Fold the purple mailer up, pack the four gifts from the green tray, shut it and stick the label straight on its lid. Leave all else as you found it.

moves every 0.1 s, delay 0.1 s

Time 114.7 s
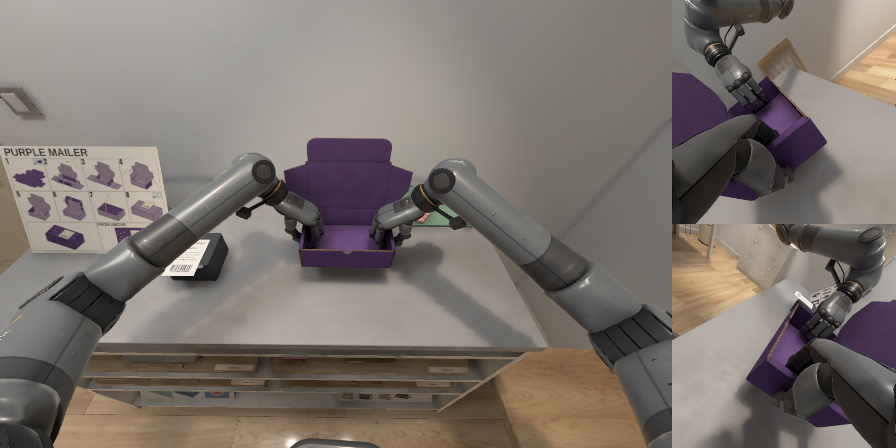C546 R529624352501600500400501506005t516536623i524557624m506559623r486559620e598588279 L476625360499600499400499506005t517462622i525441623m506441624r486442621e403588293

B533500500
B520500500
hold
hold
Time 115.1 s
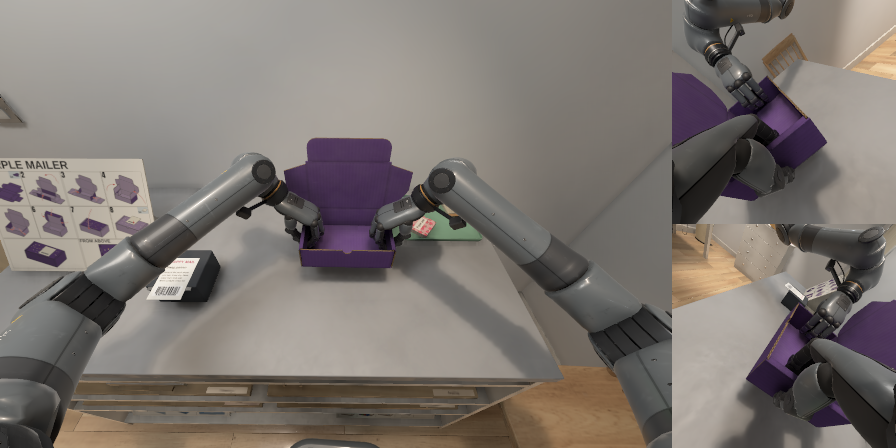C546 R529624352501600499400501506005t516536623i524557624m506559623r486559620e597588278 L476626359499600498400499506005t517462622i525441623m506441624r486442621e403588291

hold
hold
hold
hold
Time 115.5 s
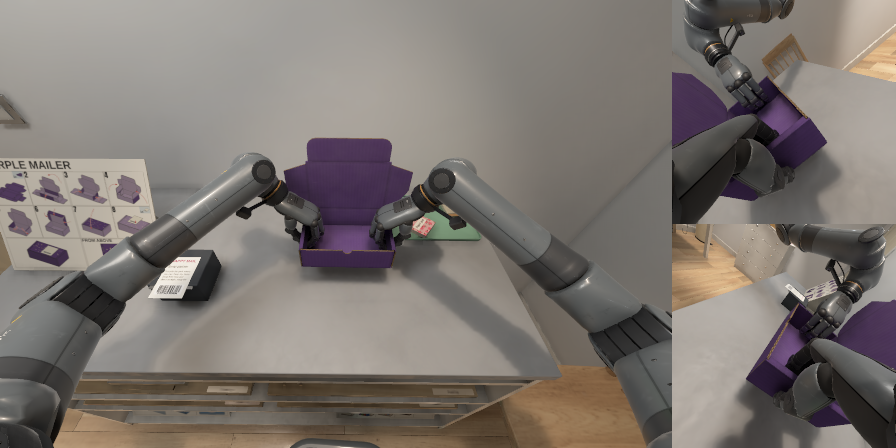C545 R529624352501600500400501506005t516536623i524557624m506559623r486559620e598588280 L476625360499600499400499506005t517462622i525441623m506441624r486442621e403588293

hold
hold
R500500499 L500500499
R500506500t503514495r499500500e500506500 L500506500e500506500
